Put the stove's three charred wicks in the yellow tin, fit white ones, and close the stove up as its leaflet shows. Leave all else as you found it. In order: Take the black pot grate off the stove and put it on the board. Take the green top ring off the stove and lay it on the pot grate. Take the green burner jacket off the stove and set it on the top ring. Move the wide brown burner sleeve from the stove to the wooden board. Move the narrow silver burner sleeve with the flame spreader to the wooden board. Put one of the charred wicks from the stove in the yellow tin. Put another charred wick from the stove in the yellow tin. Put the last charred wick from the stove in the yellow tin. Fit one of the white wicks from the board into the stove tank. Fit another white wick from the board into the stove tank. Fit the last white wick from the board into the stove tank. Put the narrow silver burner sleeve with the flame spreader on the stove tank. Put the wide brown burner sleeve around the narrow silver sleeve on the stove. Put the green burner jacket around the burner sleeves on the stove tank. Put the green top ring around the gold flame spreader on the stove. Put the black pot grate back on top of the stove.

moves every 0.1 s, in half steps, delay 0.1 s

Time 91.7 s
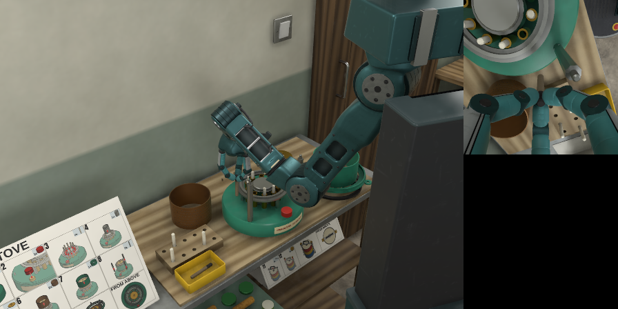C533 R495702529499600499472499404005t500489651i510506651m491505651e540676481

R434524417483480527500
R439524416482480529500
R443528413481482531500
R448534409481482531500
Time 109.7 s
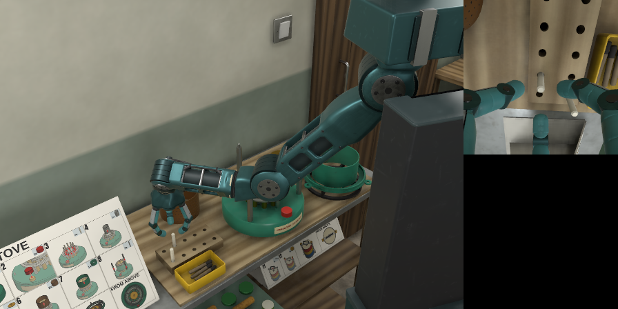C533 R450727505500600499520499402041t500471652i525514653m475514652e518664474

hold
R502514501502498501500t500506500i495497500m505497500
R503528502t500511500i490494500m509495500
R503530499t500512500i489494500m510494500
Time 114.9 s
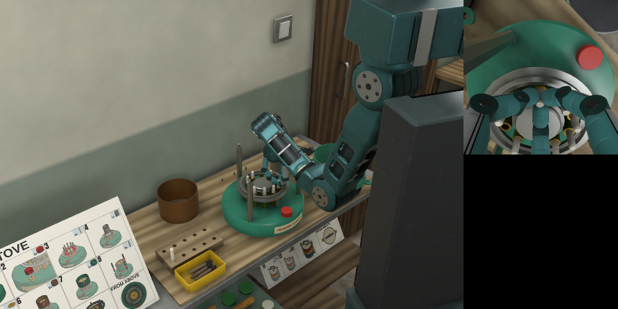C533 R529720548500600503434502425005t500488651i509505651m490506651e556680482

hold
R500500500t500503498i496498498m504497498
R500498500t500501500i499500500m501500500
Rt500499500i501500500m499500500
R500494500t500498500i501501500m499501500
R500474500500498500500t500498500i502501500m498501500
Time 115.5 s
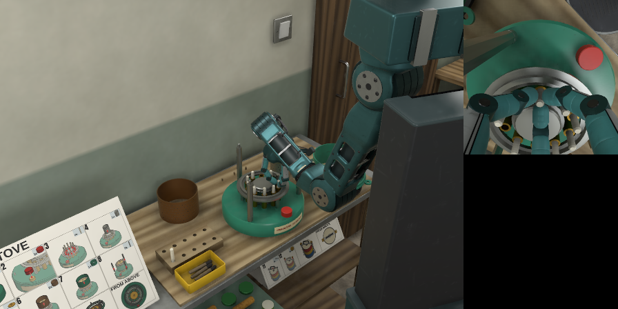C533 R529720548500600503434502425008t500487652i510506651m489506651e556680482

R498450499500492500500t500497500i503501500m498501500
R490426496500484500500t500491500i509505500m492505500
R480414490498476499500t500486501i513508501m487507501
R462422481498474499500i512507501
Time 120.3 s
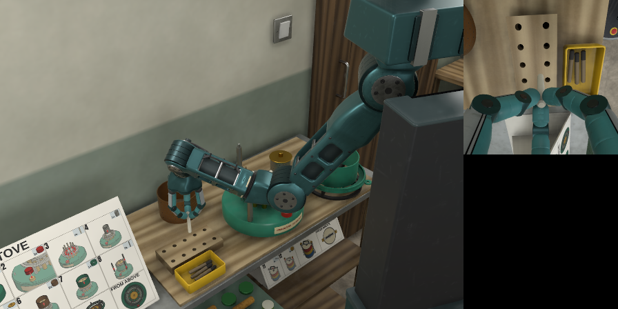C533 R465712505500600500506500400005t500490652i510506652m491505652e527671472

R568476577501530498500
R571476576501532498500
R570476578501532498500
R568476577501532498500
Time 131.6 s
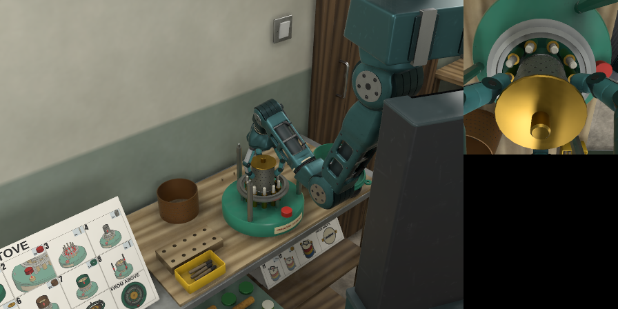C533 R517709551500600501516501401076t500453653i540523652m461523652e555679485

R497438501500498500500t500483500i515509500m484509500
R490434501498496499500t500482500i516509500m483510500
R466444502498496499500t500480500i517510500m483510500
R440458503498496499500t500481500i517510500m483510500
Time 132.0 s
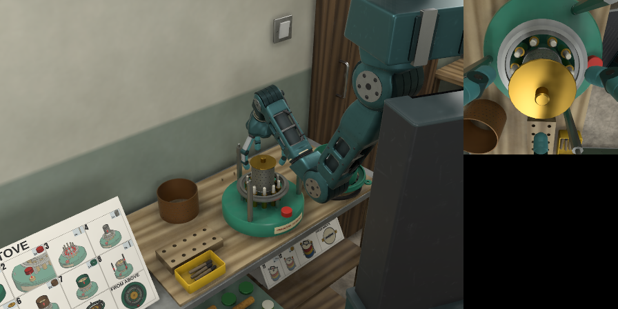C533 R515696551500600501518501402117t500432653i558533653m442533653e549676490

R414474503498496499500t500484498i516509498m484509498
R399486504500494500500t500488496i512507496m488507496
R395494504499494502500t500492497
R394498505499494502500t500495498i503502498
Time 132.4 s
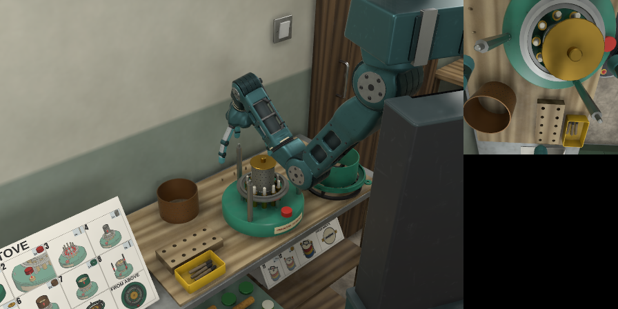C533 R497692552501600501522500402148t500413651i576544651m424544651e537669496

R395500506499494502500t500498499
R395502504501494503500t500501500
R395502504501494503500
R394502505502494501500
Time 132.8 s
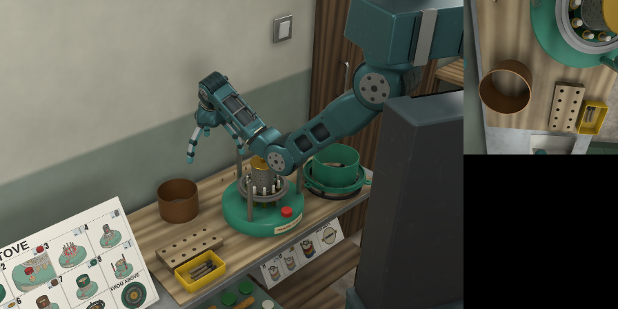C533 R474692553501600500526500403148t500410649i578545649m422545649e524659499

R398502506502494501500
R406504504501494503500
R430508504501496503500
R453510504501496503500
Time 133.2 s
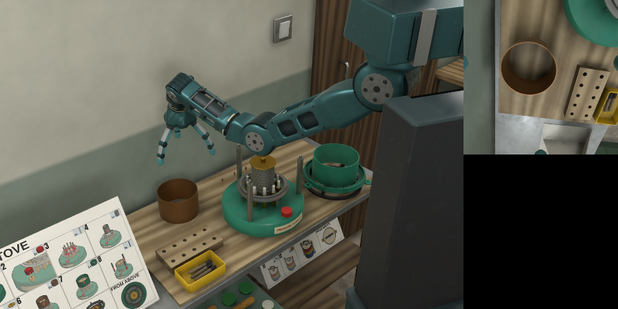C533 R453693554501600499530499405148t500410650i578545649m422545649e511645501

R477508503
hold
hold
hold
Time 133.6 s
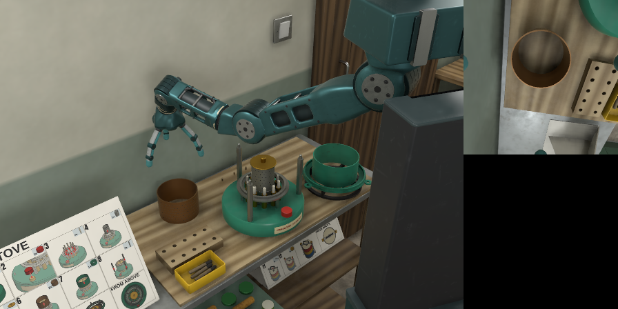C533 R449694554500600500531500405148t500410650i578545649m422545649e509642502

R500504500
R500514500e500514500
R500528500e500530500
R502540501e500542500
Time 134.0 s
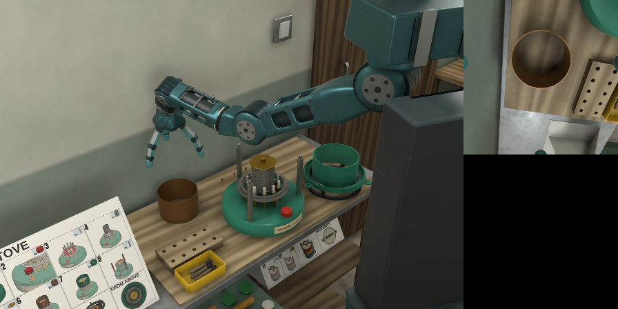C533 R449695554500600500531500405148t500410650i578545649m422545649e510643502

R500550500e500544500
R500554500e500542500
R500544500e500540500
R500536500e500540500
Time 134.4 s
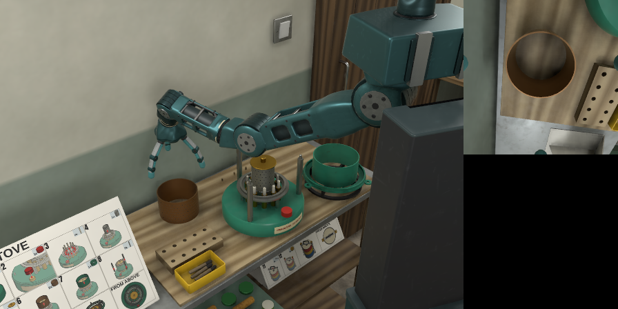C533 R449707554500600500531500405148t500410650i578545649m422545649e510654502

R500538500e500540500
R500540500e500540500
R500540500e500540500
R500538500e500540500
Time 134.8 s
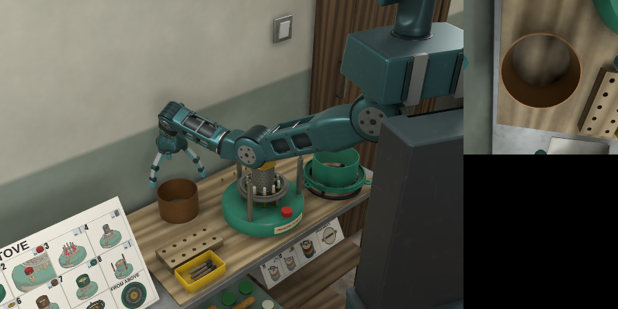C533 R449714554500600500531500405148t500410650i578545649m422545649e510661502

R500538500e500540500
R500538500e500540500
R500532500e500540500
R500520500e499532502
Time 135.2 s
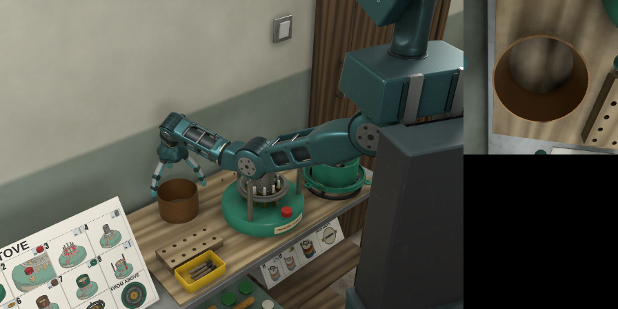C533 R449723554500600500531500405148t500410650i578545649m422545649e510672502

hold
hold
hold
hold
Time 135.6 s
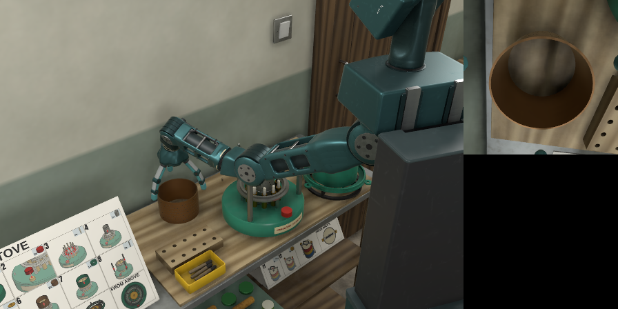C533 R449725554500600500531500405148t500410650i578545649m422545649e510673502

R502502501
R502512501t500505503i497498502m502499502
R503534499t500511503i492495503m507496503
R503550499501500498500t500512502i490494503m509495503
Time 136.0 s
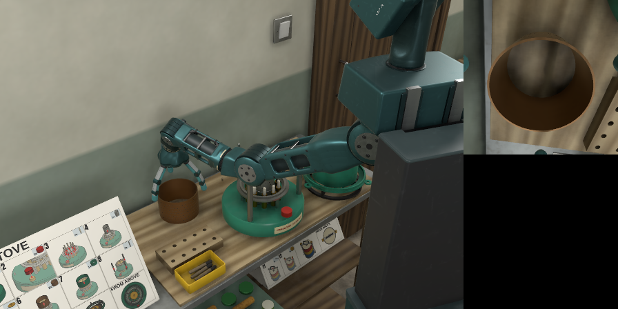C533 R449727554500600500531500405148t500413651i577544650m423545650e510673502

R501550498t500509501i491495502m510494502
R498538499t500503500i491495501m509495501
R500520500i489494500m511494500
R500506500t500503500m509495500
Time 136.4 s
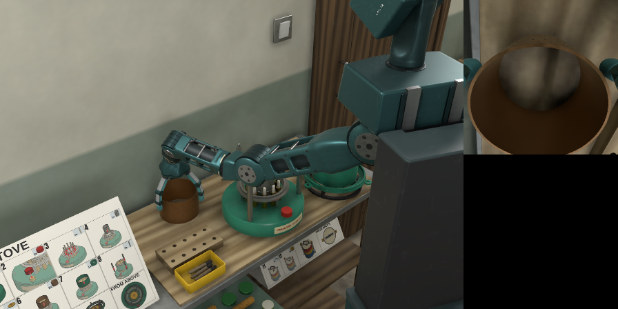C533 R449736554501600500531500405132t500423653i563536653m436537652e510674501

R500502500t500508500i496498500m505497500
R500502500t500510500i502501501m500500501
R500502500t500499500i494497501m506497501
R500500500t500502502i487492502m513492502
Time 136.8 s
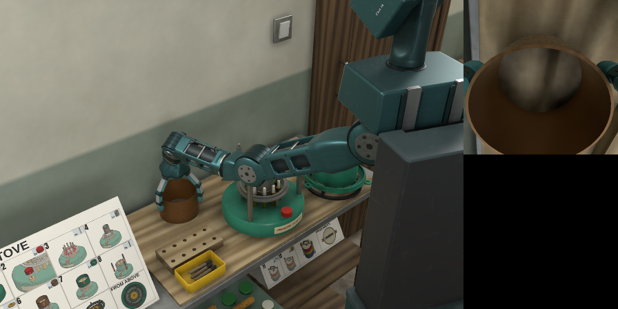C533 R449737554500600500531500405128t500429652i563536652m437537652e510674501

R500488500t500505502i479489501m521488502
R500480500t500509502i481490501m520489502
R500484500i481490501m519490501
Ri482491501m519490501
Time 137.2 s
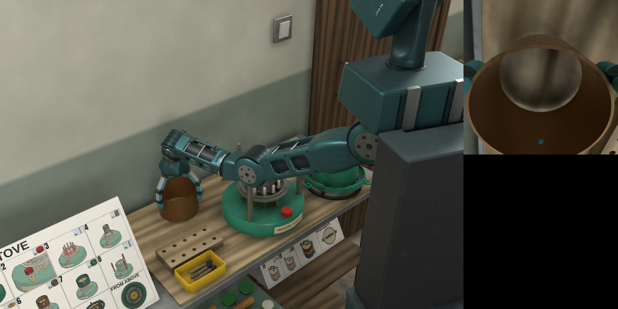C533 R449734554500600500531500405126t500428653i561535652m438536652e510674501

Ri482491501m519490501
Ri482491501m519490501
R500496500i482491501m519491501
R500488500i482491501m519491501e502490501
R500474500i482491501m519491501e502476501
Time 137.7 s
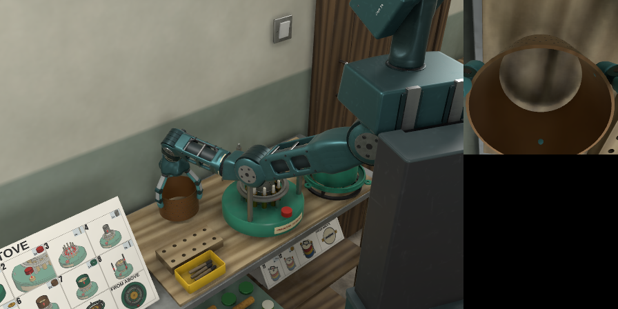C533 R449733554501600500531500405126t500428653i561535652m438536652e510673501

R502460501i481491501m519491501e502464501
R503448499i481491501m519491501e502460501
R501446498i481491501m519491501e500458500
R500454500i481492501m519491501e500458500
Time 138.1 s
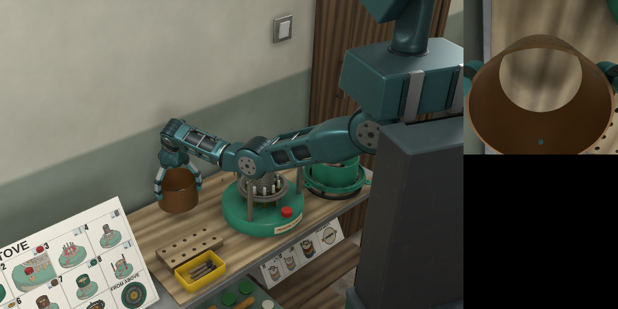C533 R449723554500600500531500405126t500428653i561535652m438536652e510665501

R500462500i481492501m520491501e500460500
R500462500i481492501m520491501e500460500
R500460500i481492501m520491501e500460500
R500460500i481492501m520492501e500460500
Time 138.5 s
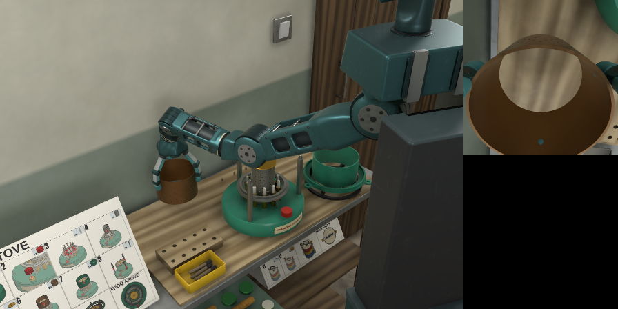C533 R449716554500600500531500405126t500428653i561535652m438536652e510659501

R501460498i481492501m520492501e500460500
R500458500i481492501m520492501e500458500
R500458500i481492501m520492501e500460500
R502462501i481492501m520492501e502462501
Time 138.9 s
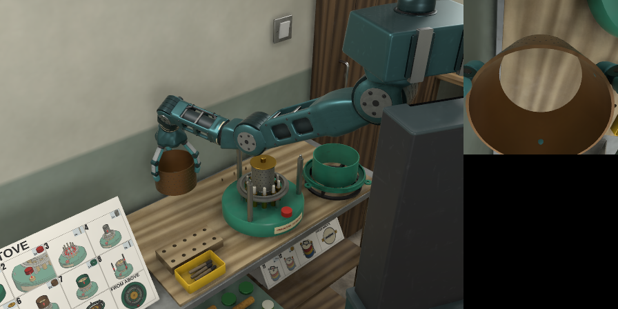C533 R449706554500600500531500405126t500428653i561535652m438536652e510648501

R503474499i481493501m520492501e502462501
Ri481493501m520492501
R500498500i481493501m520492501
Ri481493501m520492501
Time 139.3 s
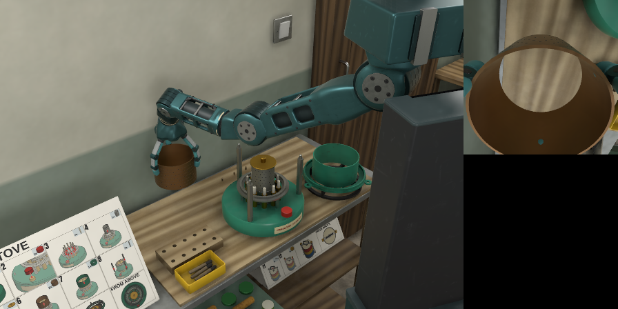C533 R449703554501600500531500405126t500428653i561535652m438536652e510643501

Ri480493501m520493501
Ri480493501m520493501
R503494499t500507501i480493501m520493501
R513484498i480493501m521493502
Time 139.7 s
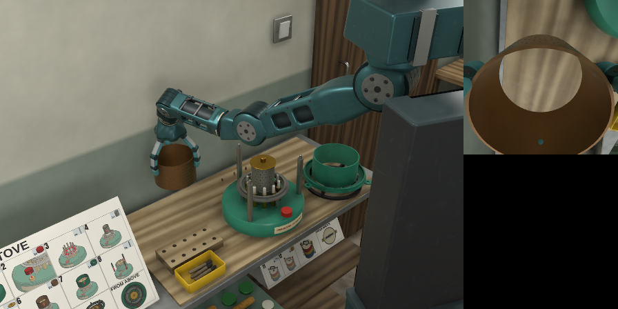C533 R449703554500600500531500405126t500428653i561535652m438536652e510643501

R529472499500502500500i480493501m521493502
R555462498500504500500i480493501m521493501
R577456498500506500500i480493501m521493501
R590454494497506501500i480493501m521493501
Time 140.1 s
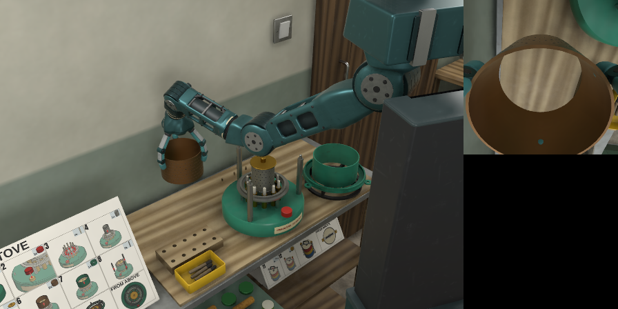C533 R457696554500600501530501404126t500428653i561535652m438536652e514650500

R596454496498506499500i480493501m521493501
R598456497498504499500i480493501m521493501
R598460497498504499500i480494501m521493501
R598462497499506497500i480494501m521493501
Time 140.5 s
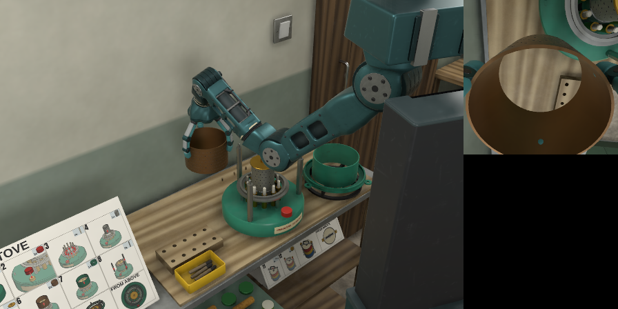C533 R480686553499600500526501403126t500427653i561535652m438536652e528662499

R601466496499506497500i480494501m521493501
R603474497498506499500i480494501m521493501
R604486495498506499500i480494501m521493501
R598506497t500506501i480494501m521493501
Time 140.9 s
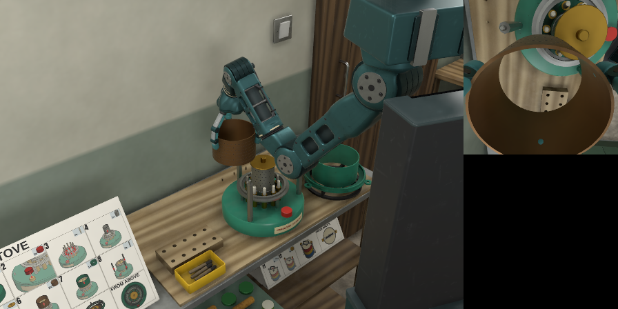C533 R499681552499600500522501402126t500427653i561535652m438536652e535667499

R588526498499504497500i480494501m521493501
R568554497499506497500i480494501m521493502
R546574498498506499500i480494501m521493502
R523586500498504499500i480494501m521493502
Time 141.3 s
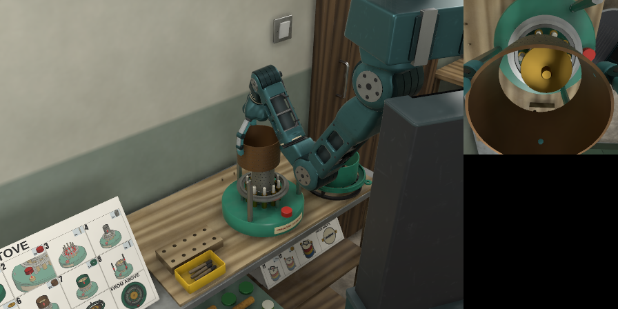C533 R515689551500600500518500402126t500427653i561535652m438536652e547674495

R509584501500504500500i480494501m521493501
R503566499i480494501m521493501
R500542500i480494501m521493501
R500520500i480494501m521494501
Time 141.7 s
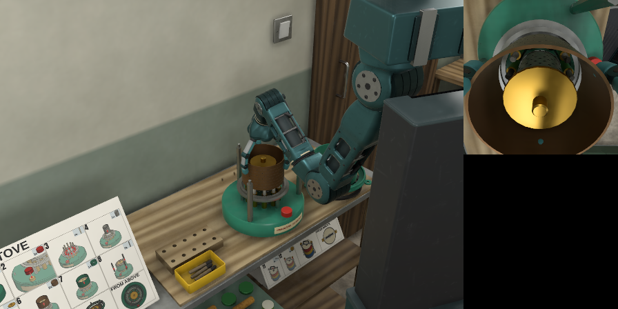C533 R518705551500600499516500401126t500427653i561535652m438536652e554678487

Ri480494501m521494501
Ri480494501m521494501
Ri480494501m521494501
Ri480494501m521494501
R498502499501500498500i480494501m521494501
R498506499i480494501m521494501
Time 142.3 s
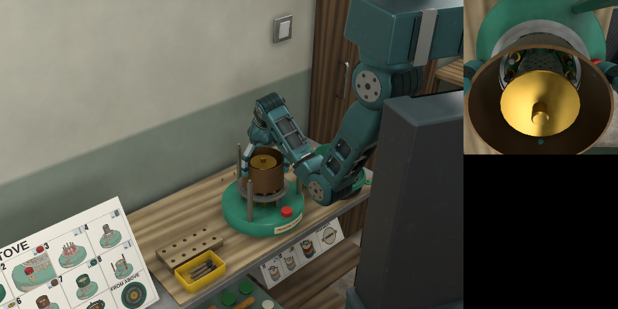C533 R518706551500600500516500401126t500427653i561535652m438536652e554679486

R501510498501500498500i480494501m521494501
R501512498i480494501m521494501
R500514500i480494501m521494501
R500514500i480494501m521494501
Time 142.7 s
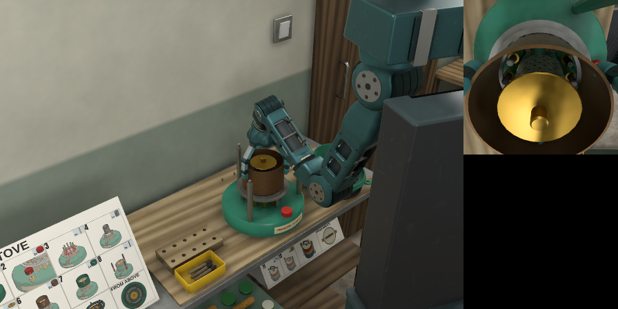C533 R517709551501600501516500401126t500427653i561535652m438536652e555679485

Ri480495501m521494501
R500502500i480495501m521494501
Ri480495501m521494502
Ri480495501m521494502
Rt500504501i485495501m516495502
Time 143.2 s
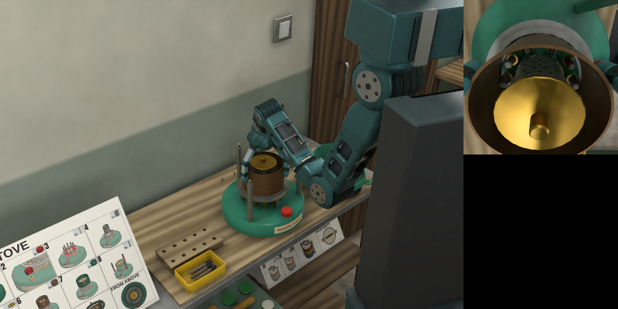C533 R517710551501600500516500401129t500426653i562536652m437536652e555680484

Rt500501501i495499501m505498501
R500498500t500499500i501500500m499500500
Rt500499500i501501500
R500494500t500498500i501501500m499501500
R500474500t500498500i502501500m498501500
R500452500500502500500t500495500i506503500m494503500
R502436501500506500500t500490499i510506500m490506500
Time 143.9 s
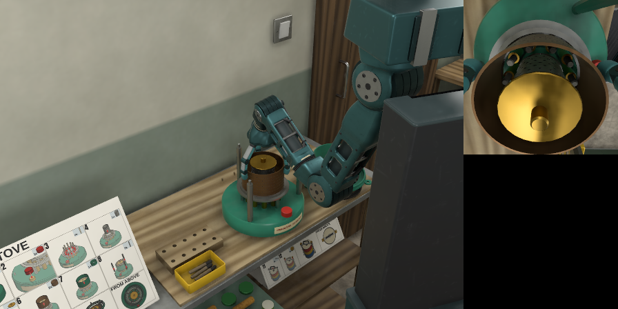C533 R517707551501600501516501401133t500423653i564537652m436537652e555679485

R507432504500510500500t500486496i513508497m487507497
R524444515500510500500t500485493i514508494m486508494
R547464527498512499500t500483489i514508490m486508490
R570486538498512499500t500488492m490506492
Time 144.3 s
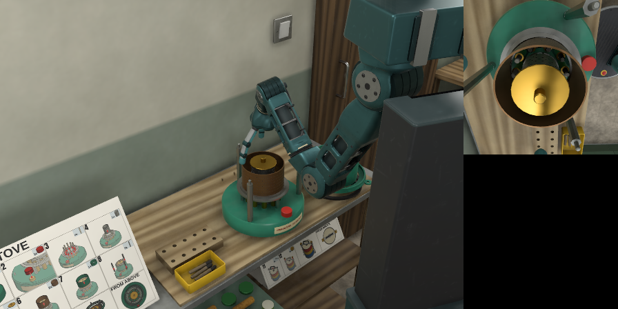C533 R521694553500600501509501400148t500408648i578545649m421546649e552677491

R584500547500514500500
R591512551500516500500t500500499
R591520551500516500500
R589524550500514500500
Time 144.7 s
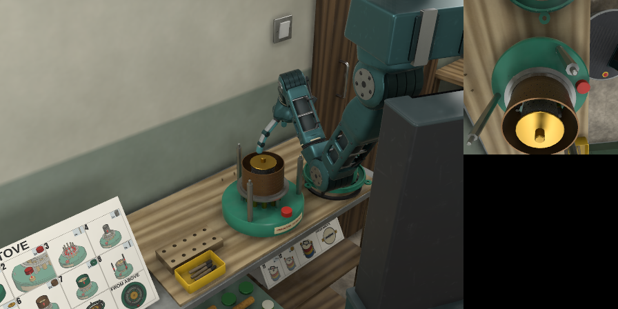C533 R539695563500600500498500400148t500399642i586550642m413550642e557676495

R586528548500514500500
R586530548500516500500
R587530549501516498500
R586532551501516498500
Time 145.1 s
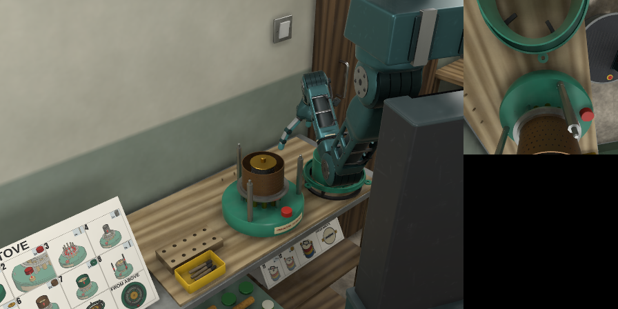C533 R560702575500600499486499401148t500400642i587550642m413550642e566675500

R583536548503516499500
R581542545503514499500
R575548542501514498500
R554552531501512498500
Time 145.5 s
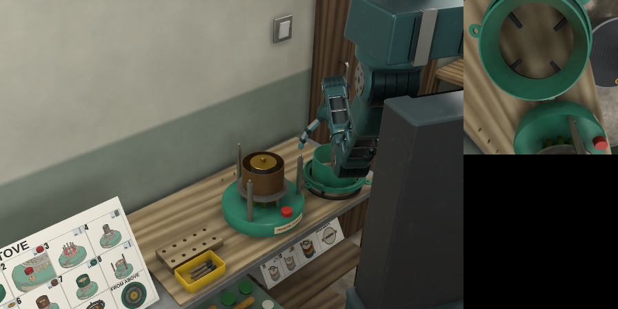C533 R576709584500600499476499403148t500400642i587550642m413550642e571673504

R532550520503508499500
R512532507
R502510501
R498500499
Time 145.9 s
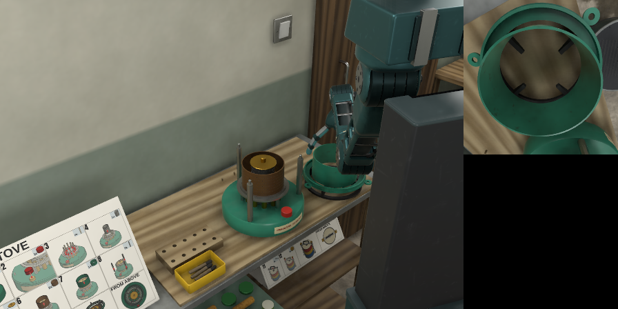C533 R582718587500600500471500404148t500400642i587550642m413550642e574672506

hold
R500502500t500502502i499499501m501499501
R500518500t500508506i494497505m506496505
R498534499t500511508i491495508m509495508
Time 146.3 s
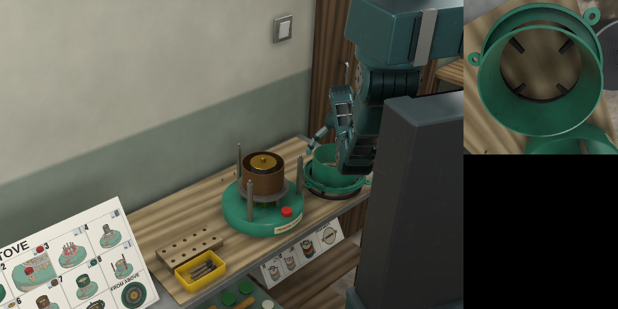C533 R582718587500600500471500404148t500401643i586550642m414550642e574672505

R498536499t500511507i491495507m509495507
R497530501t500509506i490494507m510494507
R500518500500500500500t500508503i489493504m511494504
R500508500t500507502i490494503m510494503
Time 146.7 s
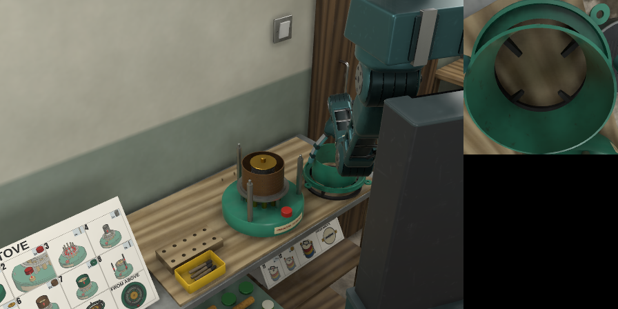C533 R581725587500600500472500404148t500414652i574543651m426543651e573673504

Rt500497497i499500500m501500500
R500502500t500500499i495497503m504497503
R500502500t500505501i490494504m510494504
R500500500i487493505m512493505
R500484500t500513505i481489504m518489504
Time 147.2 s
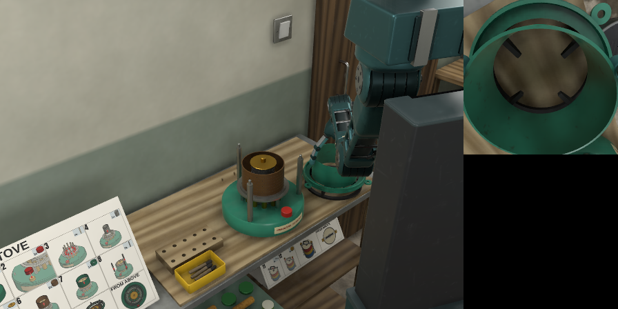C533 R581726587500600500471500404148t500415650i572542652m428542652e573673504

R499462502t500513505
R499430502
R498406499i483490505
R490394494m517490505
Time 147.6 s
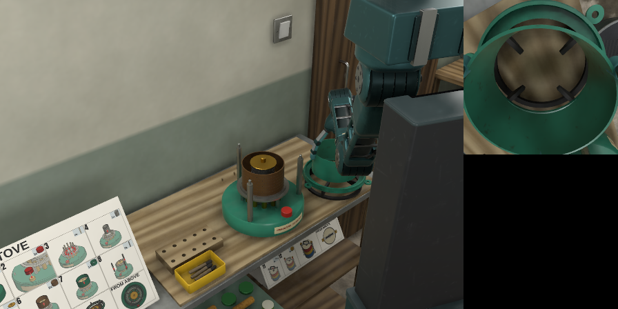C533 R581718587500600500471500404148t500415652i571541652m429541652e573672505

R480396487
R463402480498496499500
R448412470498494499500
R433424464499492502500
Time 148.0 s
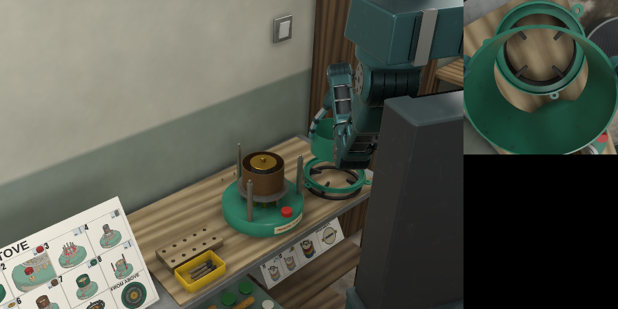C533 R577697585500600501472501404148t500415652i571541652m429541652e572670509

R423436457499488502500
R414450452498486499500
R412462448498484499500
R408470448497484501500
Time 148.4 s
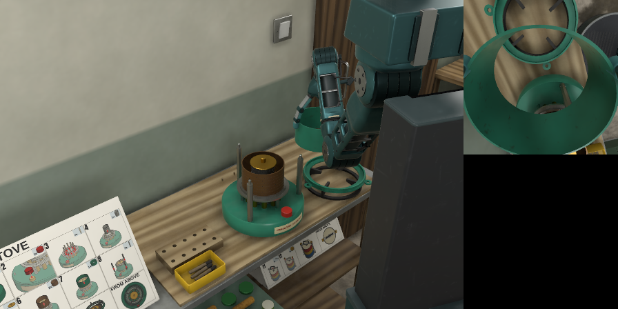C533 R559682575501600501481501402148t500415652i571541652m429541652e562669509

R408478448497484501500
R406484447499484502500
R406490447500484500500
R406494447498484499500
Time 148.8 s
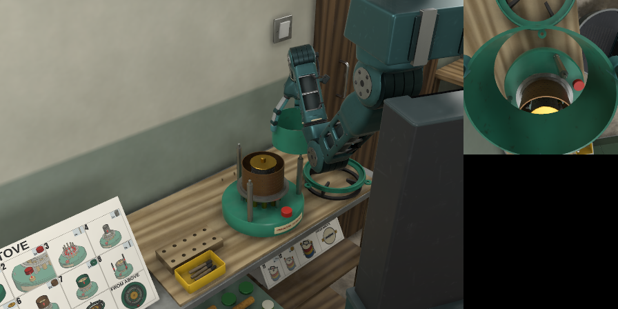C533 R539678564500600501493501400148t500415652i571541652m429541652e553670505

R409502446498484499500
R419518453499486502500
R436536463499488502500
R461558479499488502500
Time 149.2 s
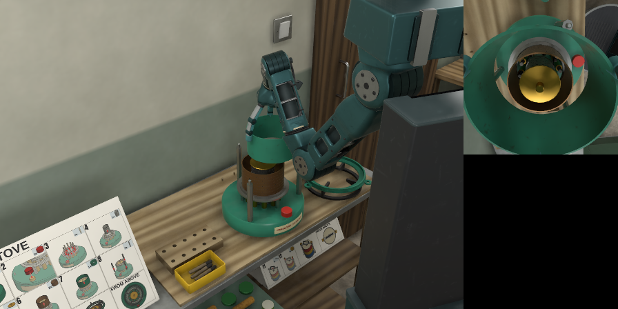C533 R521680553501600500504500400148t500415652i571541652m428541652e546672498

R485574491500486500500
R497586498500486500500
R500586500500488500500t500511504i483489505m518489505
R500568500499492502500
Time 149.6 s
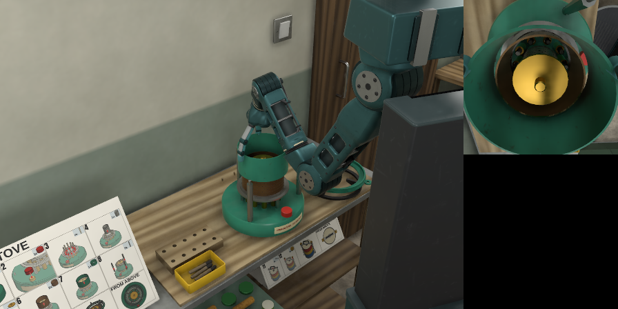C533 R517694551501600500513500401148t500415652i571541652m428541652e550676491

R500544500
R500520500502500501500
hold
hold
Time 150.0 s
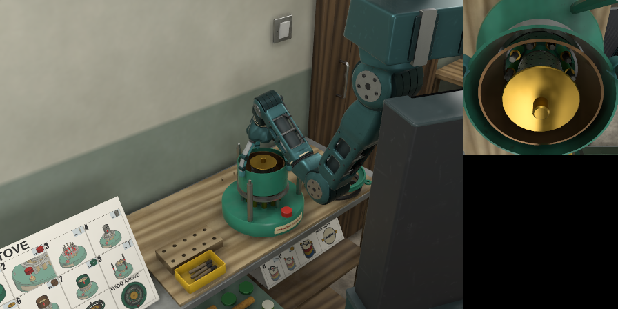C533 R517705551501600500516500401148t500415652i571541652m429541652e554679487

hold
hold
R503498499504500500500
R504500498506500501500i483489504m518488505
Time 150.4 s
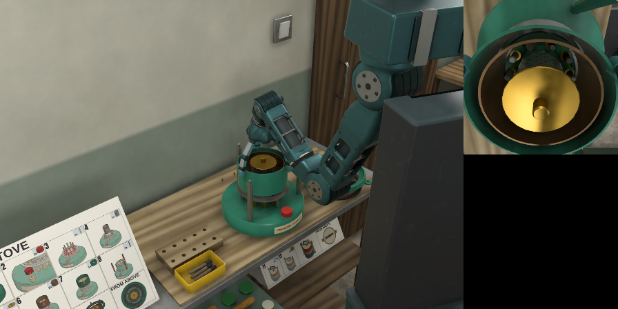C533 R517705551501600501516501401148t500415652i571541652m429541652e554679486

R502506497t500511503i483489504m518488505
R501510498i483489504m518488505
R500514500i483489505m518488505
R499514502i483489505m518488505
